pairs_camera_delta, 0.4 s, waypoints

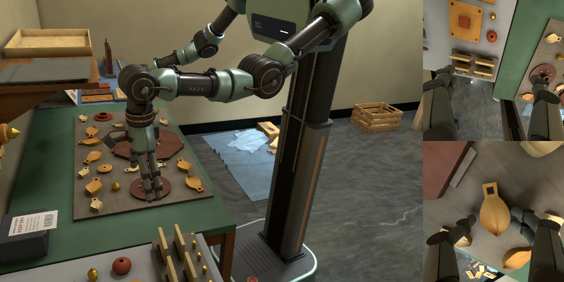R -328 -109 1639, -6 88 47, -89 -26 37, 60, tips 0 -39 145, 12 38 146, -12 38 146. L -164 89 795, -5 88 47, -48 -43 76, 126, tips 0 75 145, 12 -74 147, -12 -74 147. Base. Camera 720, 5 -88 -47

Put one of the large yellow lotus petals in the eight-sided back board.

R: position x=-1 y=+6 z=+4 grip=+1 thumb thumb_x=+0 thumb_y=+0 thumb_z=+0 index index_x=+0 index_y=+1 index_z=+0 middle middle_x=+0 middle_y=+1 middle_z=+0 | L: position x=+0 y=+0 z=+0 rotation rx=+0.0 ry=+0.0 rz=+0.1
